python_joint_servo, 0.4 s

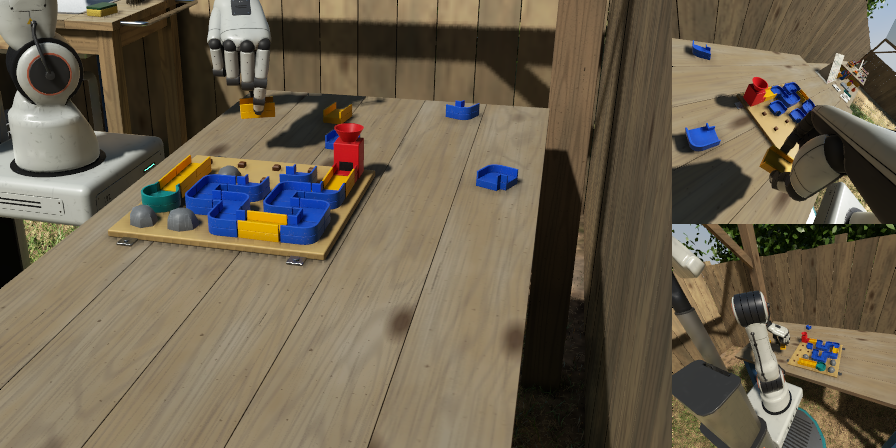R joints -42 -9 128 -62 89 95, 407 134 103, 1 2 -100, 42 -91 -2, 18, tips 21 39 176, 21 95 178, 9 62 95, -14 58 85, -30 58 77. Torso joints 388. Base. Camera 970 -1284 545, -26 87 -42, 96 28 -1
arm.servo_j([-0.725, -0.152, 2.238, -1.085, 1.557, 1.656])
arm.gripper.move(0.018)
arm.move_thumb(0.021, 0.039, 0.176)
arm.move_index(0.021, 0.095, 0.178)
arm.move_middle(0.009, 0.062, 0.095)
arm.move_ring(-0.014, 0.058, 0.085)
arm.move_little(-0.030, 0.058, 0.077)
torso.move(0.388)
base.move(0.000, 0.000, 0.000)

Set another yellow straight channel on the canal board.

arm.servo_j([-0.458, -0.130, 2.255, -1.083, 1.599, 1.741])
arm.gripper.move(0.003)
arm.move_thumb(0.022, 0.052, 0.173)
arm.move_index(0.023, 0.083, 0.175)
arm.move_middle(0.009, 0.063, 0.090)
arm.move_ring(-0.014, 0.060, 0.080)
arm.move_little(-0.031, 0.059, 0.072)
